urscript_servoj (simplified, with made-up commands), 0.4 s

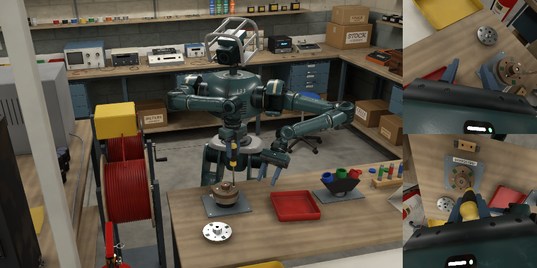R joints 101 -7 -86 65 -81 97 20, 455 107 245, -1 1 -100, -80 60 1, 29. L joints 88 74 -98 127 -128 48 48, 486 250 159, 67 -23 -71, -32 -95 0, 50. Torso joints 456. Base. Camera 1789 441 962, -86 -30 -42, -32 95 -3
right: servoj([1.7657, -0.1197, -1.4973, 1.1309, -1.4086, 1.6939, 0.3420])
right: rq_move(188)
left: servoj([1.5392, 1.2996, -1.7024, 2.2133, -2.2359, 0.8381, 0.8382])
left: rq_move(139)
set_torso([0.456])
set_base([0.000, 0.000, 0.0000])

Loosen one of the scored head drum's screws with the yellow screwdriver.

right: servoj([1.7389, -0.1320, -1.4746, 1.1109, -1.4473, 1.7106, -0.6172])
right: rq_move(255)
left: servoj([1.5396, 1.2983, -1.7024, 2.2101, -2.2329, 0.8371, 0.8357])
set_base([0.000, 0.000, -0.0002])
